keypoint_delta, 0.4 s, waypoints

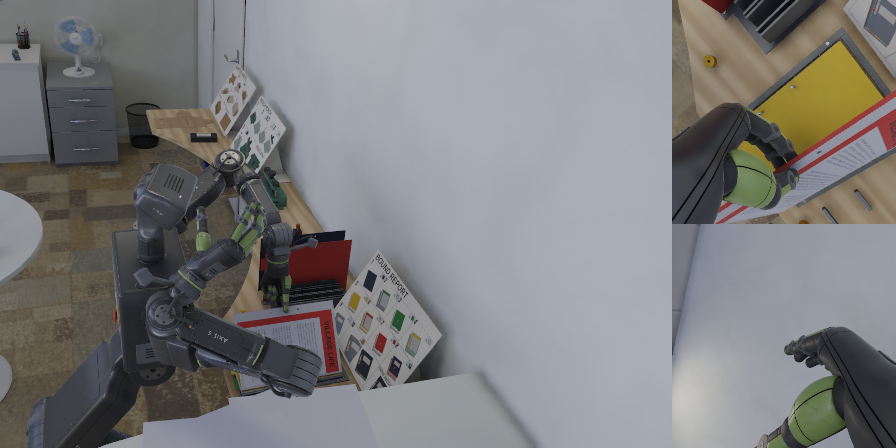R -145 606 1070, 4 -56 83, 90 -34 -27, 96, tips 15 -12 123, 21 106 124, 4 106 125, -13 107 122, -28 104 102. L -27 1138 1464, 23 70 -67, 23 -71 -66, 1, tips 16 -40 123, 23 -56 125, 7 -56 124, -10 -43 55, -22 -42 51. Base. Camera 2117, 5 50 87, 99 -10 0

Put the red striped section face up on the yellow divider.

R501500499 L488541532499504504501497498t501486494i499506497m499506497r500500500l500500500 B500500500
